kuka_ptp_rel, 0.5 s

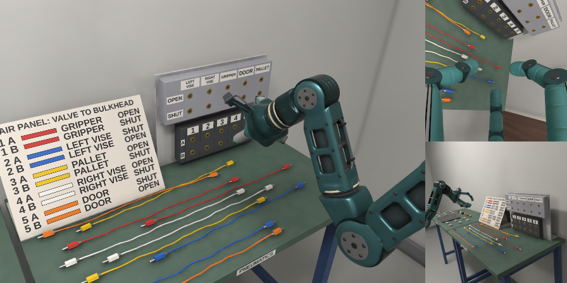R joints -8 17 134 11 -105 86, 548 19 320, 74 -38 -56, -15 -90 41, 46, tips 0 -36 152, 25 15 151, -25 15 151. Torso joints 811. Base. Camera -68 534 739, 73 -47 -50, -52 -85 5

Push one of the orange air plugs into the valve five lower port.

PTP_REL {A1 0.25, A2 0.29, A3 -1.02, A4 0.21, A5 0.62, A6 0.11}
GRIP(53.5)
SET_thumb({thumb_x 0.0, thumb_y 1.7, thumb_z -0.5})
SET_base({forward 9.5, left 0.0, turn_left -0.04})
